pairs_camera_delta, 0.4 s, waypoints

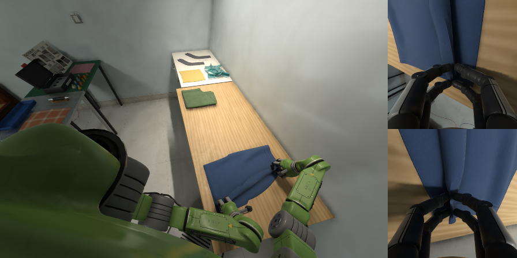R 503 242 792, -7 33 94, -43 -86 27, 2, tips 18 -11 145, 18 7 144, -18 8 144, -18 -10 145. L 152 392 669, -10 19 98, 28 95 -16, 2, tips 18 11 145, 18 -8 144, -18 -8 144, -18 7 144. Base. Camera 1604, 0 -62 -78

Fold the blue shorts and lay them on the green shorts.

R: position x=+2 y=+3 z=-6 rotation rx=+0.1 ry=-0.3 rz=+0.2 grip=+23 thumb thumb_x=+0 thumb_y=-10 thumb_z=+2 index index_x=+0 index_y=+14 index_z=+3 middle middle_x=+0 middle_y=+13 middle_z=+2 ring ring_x=+0 ring_y=-10 ring_z=+2 | L: position x=+2 y=+4 z=-6 rotation rx=+0.1 ry=+0.1 rz=-0.3 grip=+22 thumb thumb_x=+0 thumb_y=+11 thumb_z=+1 index index_x=+0 index_y=-13 index_z=+3 middle middle_x=+0 middle_y=-13 middle_z=+3 ring ring_x=+0 ring_y=+13 ring_z=+3 | base forward=+0 left=+0 turn_left=+0.0
